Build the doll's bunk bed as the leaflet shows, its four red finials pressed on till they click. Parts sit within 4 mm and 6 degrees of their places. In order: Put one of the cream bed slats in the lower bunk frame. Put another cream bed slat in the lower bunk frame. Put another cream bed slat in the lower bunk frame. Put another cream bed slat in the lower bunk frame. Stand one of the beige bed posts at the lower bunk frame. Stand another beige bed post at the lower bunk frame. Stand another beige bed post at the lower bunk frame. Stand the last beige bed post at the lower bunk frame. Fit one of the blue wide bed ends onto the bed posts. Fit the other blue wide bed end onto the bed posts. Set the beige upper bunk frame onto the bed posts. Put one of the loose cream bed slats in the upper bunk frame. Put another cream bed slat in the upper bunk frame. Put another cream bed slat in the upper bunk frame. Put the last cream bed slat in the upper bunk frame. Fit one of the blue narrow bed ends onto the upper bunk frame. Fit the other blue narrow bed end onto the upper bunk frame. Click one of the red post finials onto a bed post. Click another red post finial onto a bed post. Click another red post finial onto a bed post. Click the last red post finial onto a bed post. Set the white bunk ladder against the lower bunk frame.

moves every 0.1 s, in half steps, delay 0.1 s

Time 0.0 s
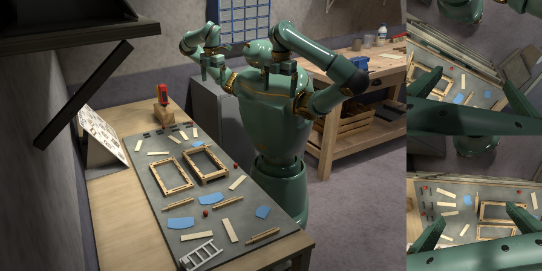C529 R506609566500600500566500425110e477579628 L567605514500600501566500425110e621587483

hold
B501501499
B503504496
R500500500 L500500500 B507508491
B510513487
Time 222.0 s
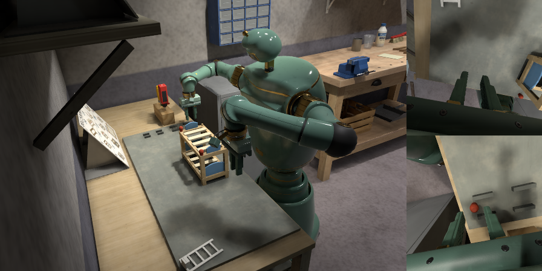C529 R472676618500600500409500459035e514624678 L519643443501600500459501591024e585603419

R500526502
R502530502
R502528500
R500520500
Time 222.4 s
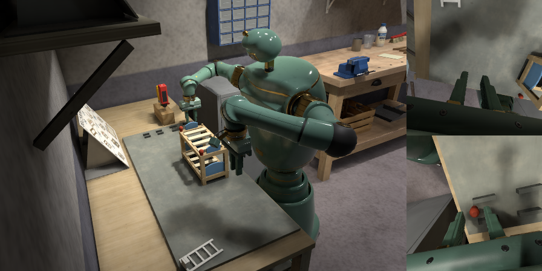C529 R472682618500600500409500459035e514624678 L519643443501600499459501591024e585603419

R500512500
R500506500
hold
hold
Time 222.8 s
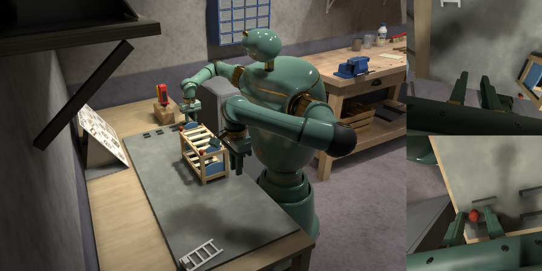C529 R472684618500600500409500459035e514624678 L519643443501600499459501591024e585603419

R502498502500500500465
hold
R502500500
hold
R500498500
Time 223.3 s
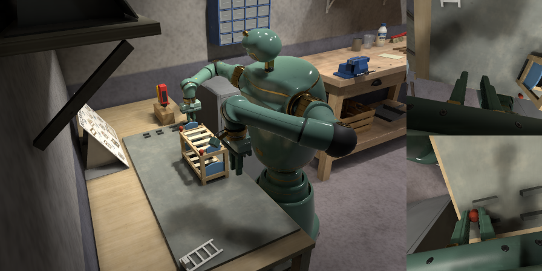C529 R472684618500600500409500459017e514624678 L519643443501600499459501591024e585603419

R500488500
R500474498500498500500
R504450488500492500500
R505428476500486500500
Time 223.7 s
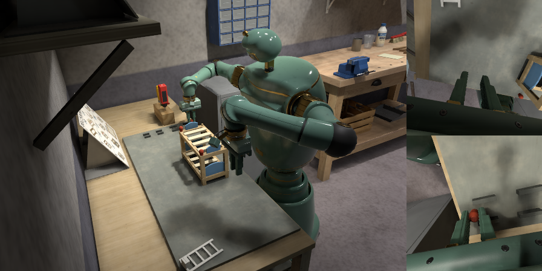C529 R472680618500600500410500457017e514624678 L519643443501600499459501591024e585603419

R509412462500476498500
R512402452500468498500
R514396445500466500500
R516396441500464498500
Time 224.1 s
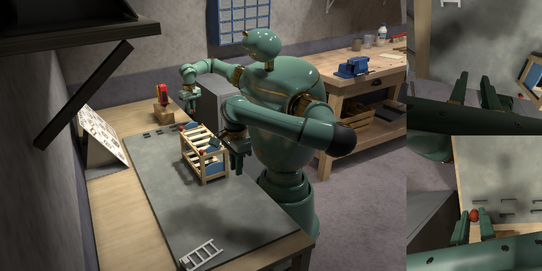C529 R475660609499600500420500441017e506618675 L519643443501600499459501591024e585603419

R518398437500462498500
R518410435498464498500
R521438419498464498500e444434438
R524466403500464500500e439434424
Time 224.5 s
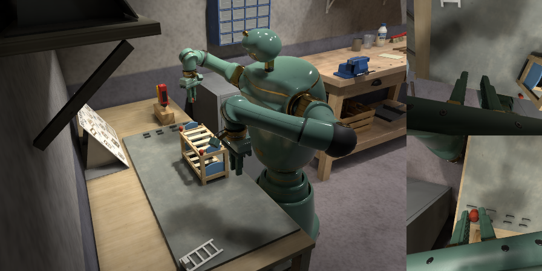C529 R478640595500600500439500421017e494605666 L519643443501600499459501591024e585603419

R526486391500464500500e437444410
R528498385498464498500
R530506383496464498500
R530514385496464500500
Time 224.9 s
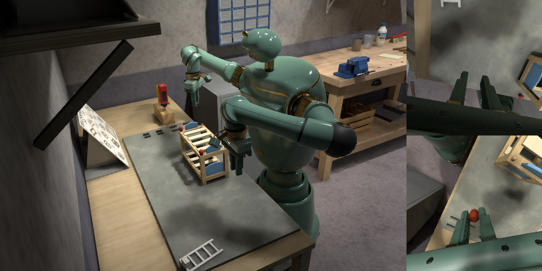C529 R484637571500600501463501407017e480593646 L519643443501600499459501591024e585603419

R528522391498466500500 L502498500
R526526401498468500500
R519524427496476500500
R511520462496488498500
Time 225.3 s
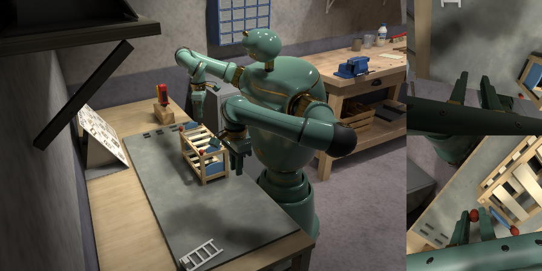C529 R490642549500600501487501401017e471589621 L519643443501600499459501591024e585603419

R503512486
R502504496500498500500
hold
hold
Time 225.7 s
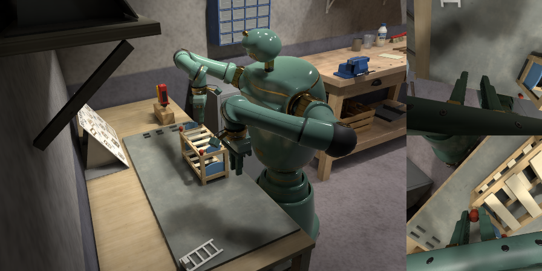C529 R491644545500600500491500400017e469591615 L519643443501600499459501591024e585603419

R500500500
R500504500502500500500
R500506502504500502500
R500506502504500502500
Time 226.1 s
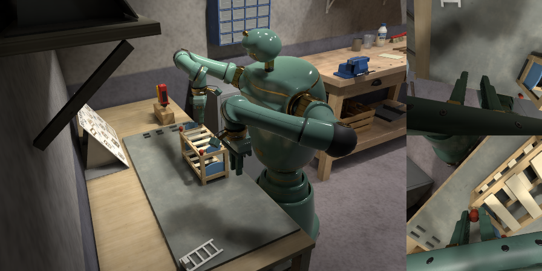C529 R491645545500600501491501400017e469591615 L519643443501600500459501591024e585603419

R500508502504500502500
R500510500
R500510500
R500508500
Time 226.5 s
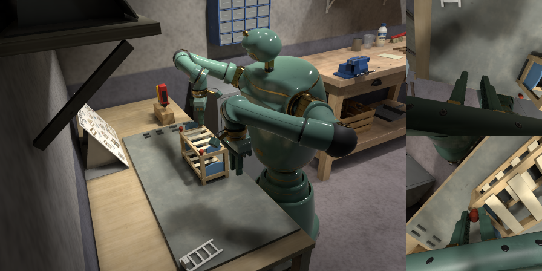C529 R491647545499600503491503400017e469591613 L519643443501600500459501591024e585603419

R502508500
R502510500
R500510502
R500510502
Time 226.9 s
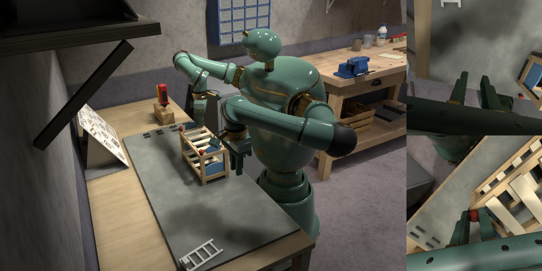C529 R491649545499600503491503400017e468592613 L519643443501600500459501591024e585603419

R500512500
R500500500
hold
hold
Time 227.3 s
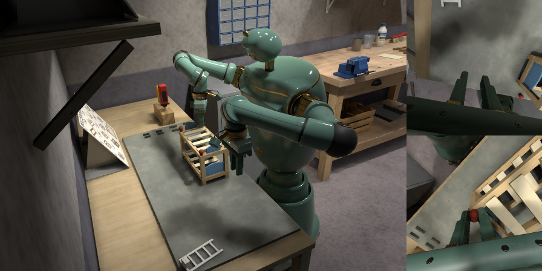C529 R491649545499600503491503400017e468592613 L519643443501600500459501591024e585603419

hold
hold
hold
R500500500500500500515
R500500500500500500507
